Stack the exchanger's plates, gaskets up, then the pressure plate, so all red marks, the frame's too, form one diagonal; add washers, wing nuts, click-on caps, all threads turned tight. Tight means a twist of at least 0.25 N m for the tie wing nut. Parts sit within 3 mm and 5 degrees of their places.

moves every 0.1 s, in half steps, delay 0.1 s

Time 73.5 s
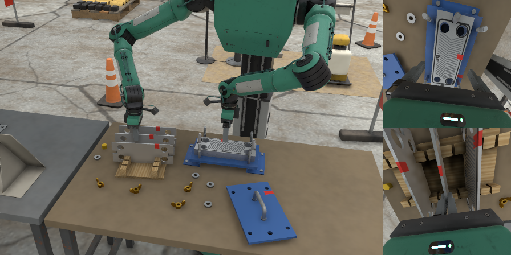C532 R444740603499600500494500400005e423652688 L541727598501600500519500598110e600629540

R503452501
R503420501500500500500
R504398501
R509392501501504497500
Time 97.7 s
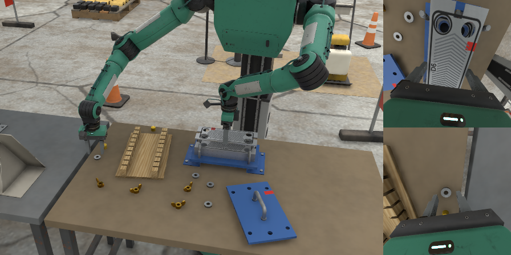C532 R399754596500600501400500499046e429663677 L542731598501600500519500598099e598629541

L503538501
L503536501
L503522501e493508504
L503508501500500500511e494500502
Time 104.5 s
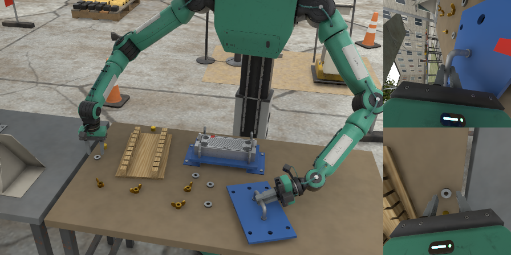C532 R399754596500600501400500499046e429663677 L562743512406530483529595507014e672674574

L501364502
L501374504
L499392504496500506500
L497416510496498506500
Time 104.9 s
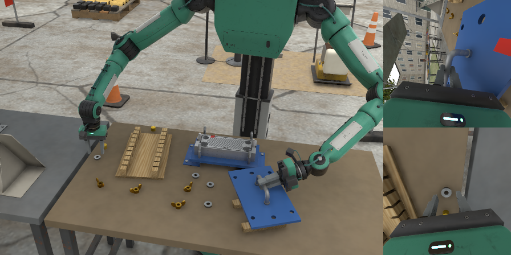C532 R399754596500600501400500499046e428662678 L562722512406530482529595507014e682662570

L490436527498490507500
L485452548500482506500
L478470577499474504500
L475476593498468505500
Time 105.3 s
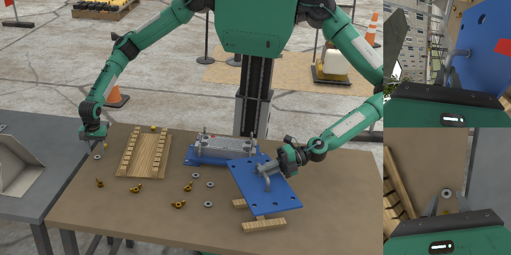C532 R399754596500600501400500499046e428662677 L560712515408529474528596509014e687659572

L472480603498466505500
L472480603498464505500
L471482601498464505500
L472482598498464507500e442604651
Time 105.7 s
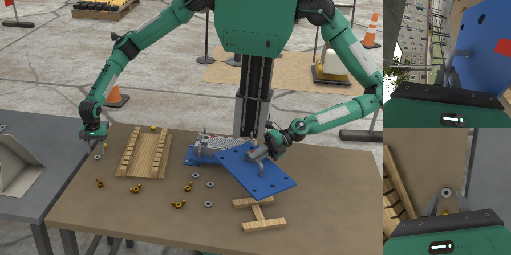C532 R399754596500600501400500499046e428662678 L555712534418530451525595515014e687675592

L471480601498464505500e429596662
L472480605498462505500e417578670
L473480606498462505500e410556670
L475480606498464505500e403538675
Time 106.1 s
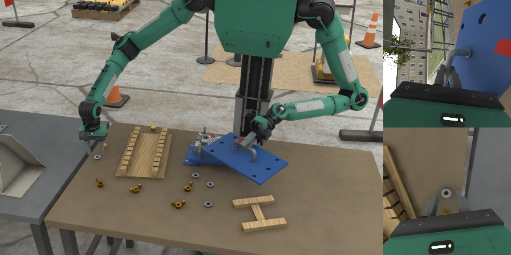C532 R399754596500600501400500499046e428663677 L550712552435530430521595522014e674694624

L476480608498464505500e400518672
L475480606496462506500e403498656
L475480606496462506500e407484635
L474480604498466505500e416478611
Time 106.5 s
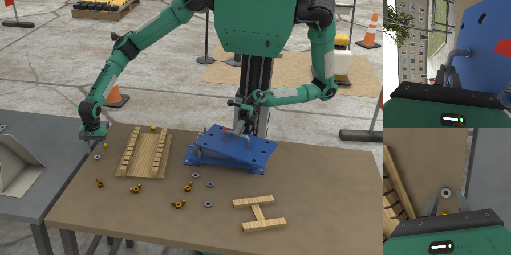C532 R399754596500600501400500499046e429663677 L546712572458530414513595527014e654699659

L477478593497470503500e429478583
L480478579495476504500e444482557
L487476555495484504500e461488534
L491476535494492502500e477492519
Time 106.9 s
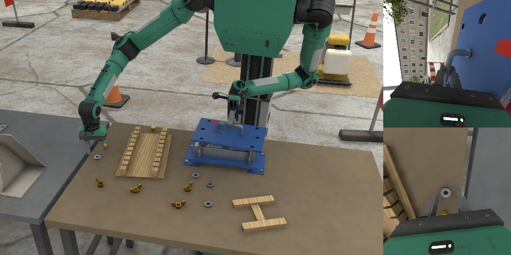C532 R399754596500600501400500499046e429663677 L542713590480530407506595530014e640694678

L495474516e487496506
L496476512e494500502
Le496500501
hold
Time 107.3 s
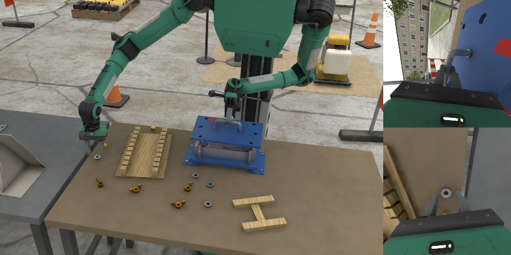C532 R399754596500600501400500499046e429663677 L541712593483530406505595530014e637694680

hold
hold
L502486506494500502500
L502492506492498503500
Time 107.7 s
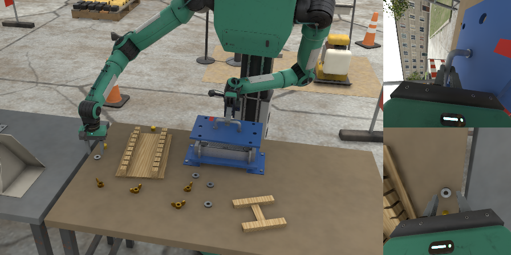C532 R399754596500600501400500499046e429663677 L540712594483530406505595529014e637693680

L503500508490498501500
L501502508488498502500
L500502506487498500500
L502498506490498501500
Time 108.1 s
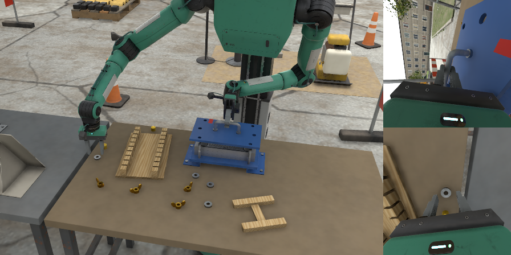C532 R399754596500600501400500499046e429663677 L540715594484526405504597526014e637694678

L504500505
L504502505
L503502503
L503502503
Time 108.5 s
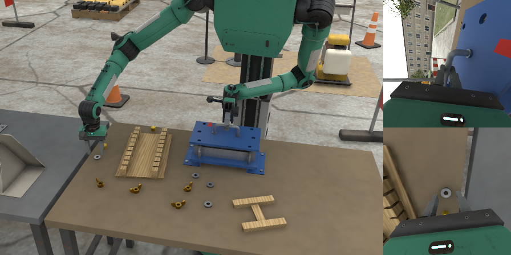C532 R399754596500600501400500499046e429663677 L540718595485524404504597524014e637695677

L501508504
L501510504
L501510504
L501506504
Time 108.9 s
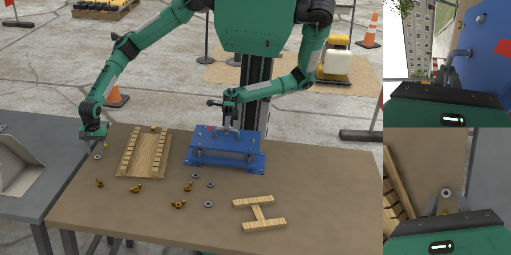C532 R399754596500600501400500499046e429663677 L540723595485524404504597523014e637696675

L499502504
L500498506498500501500
L500496506
hold
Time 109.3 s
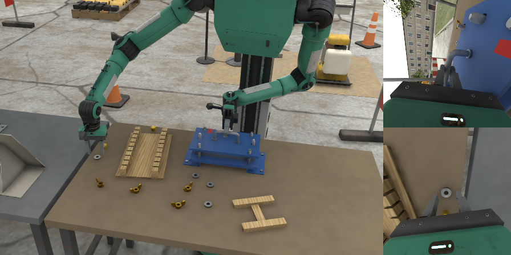C532 R399754596500600501400500499046e429663677 L540726594485523404503597523014e636697674

hold
L499496504e500506487
Le509518459
Le515524433
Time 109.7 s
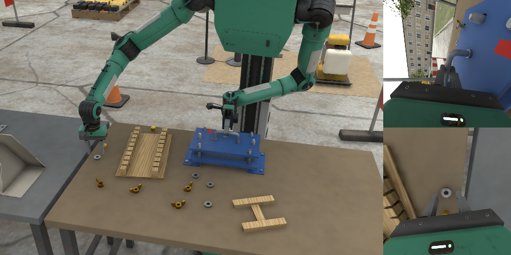C532 R399754596500600501400500499046e429663677 L540726594486523404503597523014e636697673

Le515526421
Le512522418
Le507516434
hold
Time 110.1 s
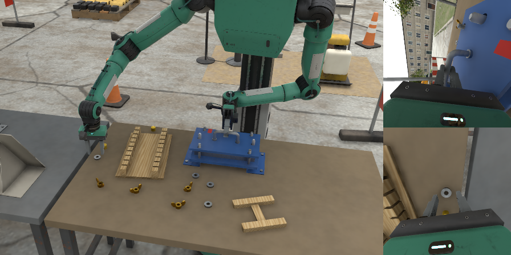C532 R399754596500600501400500499046e429663677 L540726595486524404503597524014e640702659

hold
hold
hold
hold
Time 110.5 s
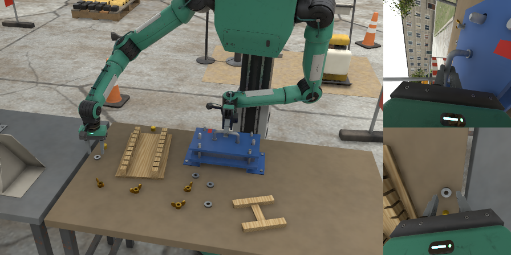C532 R399754596500600501400500499046e429663677 L540726595486524404503597523014e640702655

L501488504498500501500
hold
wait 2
L504486505498500501500
hold
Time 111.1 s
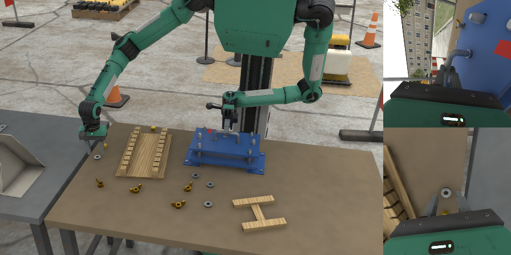C532 R399754596500600501400500499046e429663677 L540726595486524404504597524014e640702655

hold
hold
L504486505498500501500
hold
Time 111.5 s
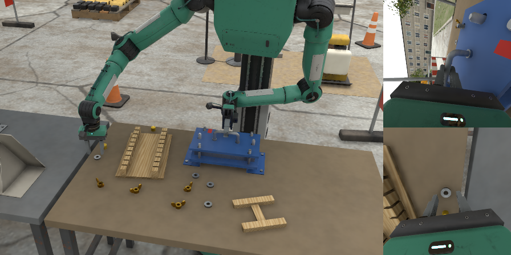C532 R399754596500600501400500499046e429663677 L540726595486525404504597525014e640702655

hold
hold
R504500501 L504486505498500501522
R507506502 L503498503
R509522501
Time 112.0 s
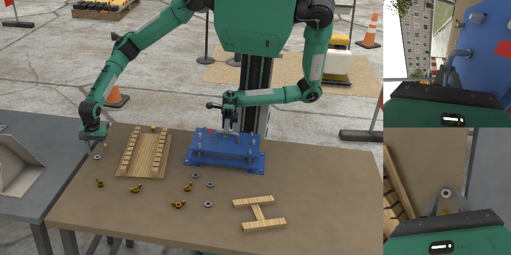C532 R399755596500600501400500499046e429663677 L539725594486525404503597525027e640702655

R506536500
R506530498 L504508505
R502514499501500502460 L503508514498502501500
R503502501501500502460 L507500538
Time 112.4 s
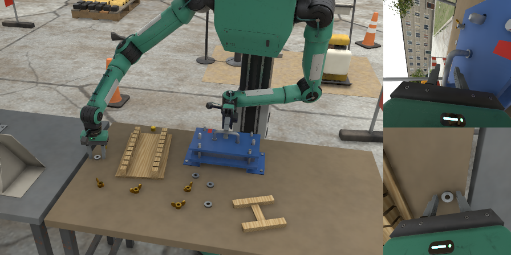C532 R400761596500600501400500499046e431666674 L539726595486524404503597524036e640702655

R503498503500500500463 L512490553
R501498502498500501500 L512478547503498509500
L512472530509496520500
R501492502 L518466509518492540500
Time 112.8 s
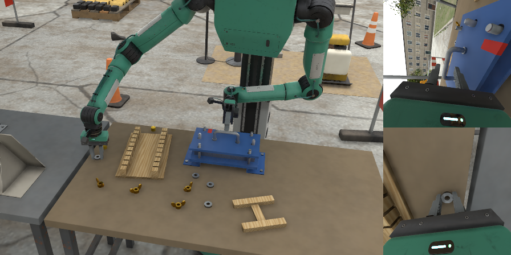C532 R400761596500600500400500499027e431666674 L541724604485525404499597525036e642701659

R503482501 L526462491526490559500
R506452500 L541458478533492573500
R518428504 L555458470537494583500e589484476
R557428512 L568458464538498586500
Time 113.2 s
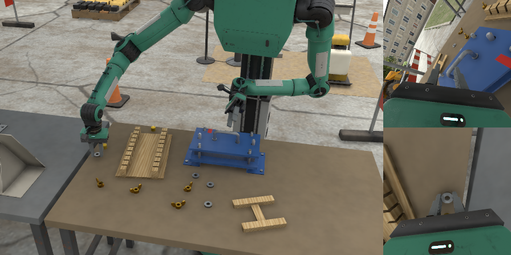C532 R400755596499600500400499499027e430664676 L547716602477536409457580542036e651699661

R602446520 L578460456537504584500
R624462523 L586462447532512576500
R624466523 L592462443528516569500
R624468523 L597464437524524557500e659390420
